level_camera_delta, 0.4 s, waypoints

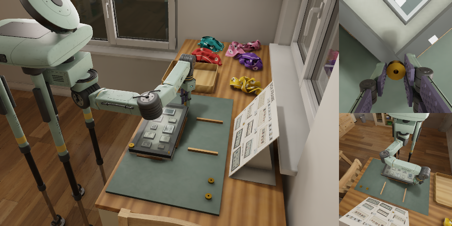R 80 852 1272, 0 100 0, -52 0 85, 24. Base. Camera 922, -1 59 81, 100 2 0

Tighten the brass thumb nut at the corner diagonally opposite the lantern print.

R500500501500500500490 B500500500
